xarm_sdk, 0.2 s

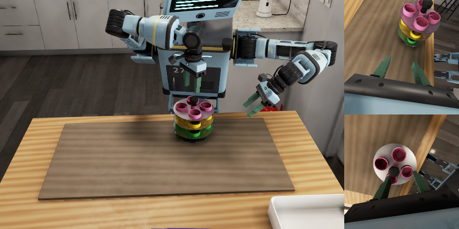R 416 14 227, -1 -1 -100, -75 -66 1, 58. L 446 246 155, 11 -66 -74, -99 -17 1, 58. Base. Camera 1614 87 920, -82 -10 -57, -12 99 -1
right.set_servo_cartesian([416.1, 14.2, 227.1, 179.3, -0.1, -48.9])
right.set_gripper_position(446)
left.set_servo_cartesian([445.8, 246.0, 155.1, 179.4, -42.0, -79.8])
left.set_gripper_position(451)
base.move(0.0, 0.0, 0.0)

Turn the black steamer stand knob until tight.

right.set_servo_cartesian([377.7, -8.7, 231.1, 179.2, 0.0, -48.9])
left.set_servo_cartesian([445.5, 245.6, 155.1, 179.4, -42.0, -79.8])
base.move(-0.1, -0.2, 0.0)
